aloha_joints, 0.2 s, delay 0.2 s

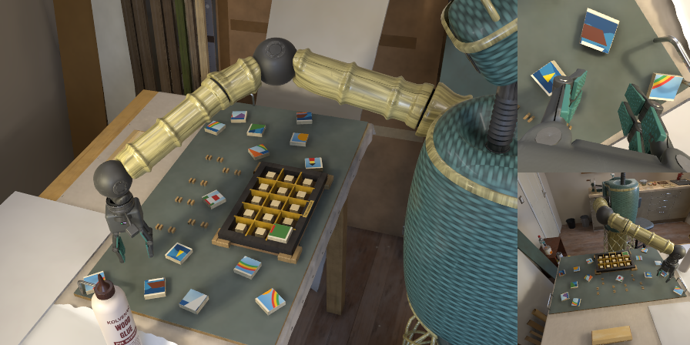R joints 104 3 64 70 -66 -73 -63, 837 160 1012, -2 0 -100, 84 53 -2, 60. Torso joints 716. Base. Camera 86 961 2073, 34 -70 -63, -92 -38 -8
[1.823, 0.059, 1.109, 1.223, -1.148, -1.267, -1.100, 0.53, 0.716, 0.000, 0.000, 0.000]

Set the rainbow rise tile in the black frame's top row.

[1.718, -0.149, 1.132, 0.755, -1.128, -1.376, -1.457, 0.53, 0.716, 0.000, 0.000, 0.000]
